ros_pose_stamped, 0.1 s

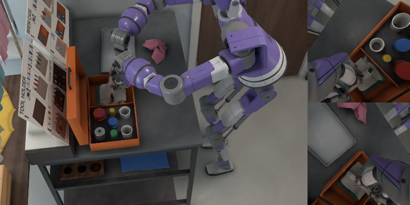R 596 -48 893, 68 22 -70, -72 0 -69, 0, tips 15 39 126, 21 51 126, 4 48 126, -12 47 121. L 594 33 890, 67 -22 -70, 72 0 69, 0, tips 13 -38 125, 22 -48 125, 3 -49 126, -13 -47 121. Base. Camera 541 1307 2507, -6 -58 -81, -99 13 -2
right_pose: {position: {x: 0.5961, y: -0.0481, z: 0.8927}, orientation: {x: -0.681, y: 0.623, z: -0.190, w: 0.334}}
right_gripper: {position: 0.0000}
right_thumb: {thumb_x: 0.0150, thumb_y: 0.0388, thumb_z: 0.1261}
right_index: {index_x: 0.0210, index_y: 0.0506, index_z: 0.1257}
right_middle: {middle_x: 0.0040, middle_y: 0.0479, middle_z: 0.1261}
right_ring: {ring_x: -0.0121, ring_y: 0.0467, ring_z: 0.1214}
left_pose: {position: {x: 0.5939, y: 0.0327, z: 0.8901}, orientation: {x: 0.682, y: 0.621, z: 0.189, w: 0.335}}
left_gripper: {position: 0.0000}
left_thumb: {thumb_x: 0.0126, thumb_y: -0.0382, thumb_z: 0.1251}
left_index: {index_x: 0.0218, index_y: -0.0479, index_z: 0.1249}
left_middle: {middle_x: 0.0034, middle_y: -0.0492, middle_z: 0.1261}
left_ring: {ring_x: -0.0126, ring_y: -0.0471, ring_z: 0.1212}
base: {forward: 0.0000, left: 0.0000, turn_left: 0.000}

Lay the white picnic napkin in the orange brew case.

right_pose: {position: {x: 0.5819, y: -0.0477, z: 0.8747}, orientation: {x: -0.684, y: 0.633, z: -0.180, w: 0.315}}
right_gripper: {position: 0.0005}
right_thumb: {thumb_x: 0.0167, thumb_y: 0.0628, thumb_z: 0.1172}
right_index: {index_x: 0.0199, index_y: 0.0400, index_z: 0.1215}
right_middle: {middle_x: 0.0041, middle_y: 0.0411, middle_z: 0.1221}
left_pose: {position: {x: 0.5804, y: 0.0326, z: 0.8721}, orientation: {x: 0.686, y: 0.630, z: 0.179, w: 0.317}}
left_thumb: {thumb_x: 0.0171, thumb_y: -0.0600, thumb_z: 0.1170}
left_index: {index_x: 0.0194, index_y: -0.0382, index_z: 0.1216}
left_middle: {middle_x: 0.0044, middle_y: -0.0423, middle_z: 0.1224}
left_ring: {ring_x: -0.0126, ring_y: -0.0473, ring_z: 0.1216}
